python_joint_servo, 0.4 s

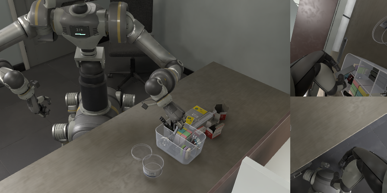R joints 82 55 -75 116 -86 76 -95, 474 -103 919, -64 55 -54, 60 -9 -80, 10, tips 14 24 90, 14 55 92, 6 37 62, -8 34 55, -18 33 50. L joints 29 51 -10 114 7 -95 37, 557 455 898, -12 42 -90, -87 -48 -11, 3, tips 15 -26 91, 15 -48 92, 5 -37 56, -8 -35 51, -18 -34 46. Torso joints 203. Camera 1443 305 1696, -81 0 -59, -1 100 2
right.servo_j([1.436, 0.954, -1.307, 2.023, -1.504, 1.331, -1.664])
right.gripper.move(0.010)
right.move_thumb(0.014, 0.024, 0.090)
right.move_index(0.014, 0.055, 0.092)
right.move_middle(0.006, 0.037, 0.062)
right.move_ring(-0.008, 0.034, 0.055)
right.move_little(-0.018, 0.033, 0.050)
left.servo_j([0.497, 0.899, -0.172, 1.993, 0.119, -1.659, 0.650])
left.gripper.move(0.003)
left.move_thumb(0.015, -0.026, 0.091)
left.move_index(0.015, -0.048, 0.092)
left.move_middle(0.005, -0.037, 0.056)
left.move_ring(-0.008, -0.035, 0.051)
left.move_little(-0.018, -0.034, 0.046)
torso.move(0.203)

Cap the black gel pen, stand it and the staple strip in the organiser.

right.move_thumb(0.014, 0.024, 0.091)
right.move_index(0.015, 0.055, 0.091)
right.move_ring(-0.009, 0.034, 0.055)
left.servo_j([0.484, 0.879, -0.183, 1.968, 0.093, -1.630, 0.671])
left.gripper.move(0.000)
left.move_thumb(0.016, -0.030, 0.089)
left.move_index(0.016, -0.044, 0.090)
left.move_middle(0.005, -0.036, 0.056)
left.move_ring(-0.008, -0.035, 0.050)
left.move_little(-0.018, -0.033, 0.046)
